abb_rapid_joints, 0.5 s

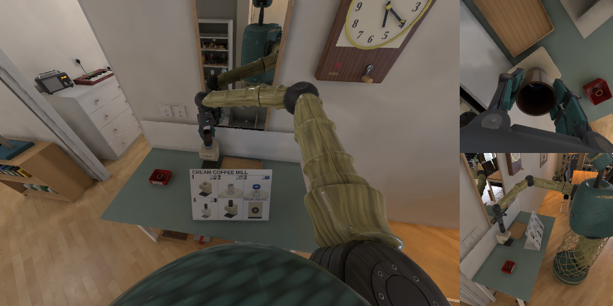R joints 99 31 68 76 102 75 -148, 902 -180 1032, 0 0 -100, -17 99 0, 56. Torso joints 776. Base. Head -21 44. Camera 127 -31 1628, 67 -26 -70, -36 -93 0
MoveAbsJ [98.9,31.1,67.5,75.8,102.0,74.8,-148.0], vmax, fine, tool0;
g_MoveTo 55.8;
Set_torso [776.0];
Set_base [0.0,0.0,0.0];
Set_head [-21.3,44.2];

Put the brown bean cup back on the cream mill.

MoveAbsJ [98.2,30.8,67.3,75.3,101.7,74.1,-148.1], vmax, fine, tool0;
g_MoveTo 44.6;
Set_head [-21.2,44.2];
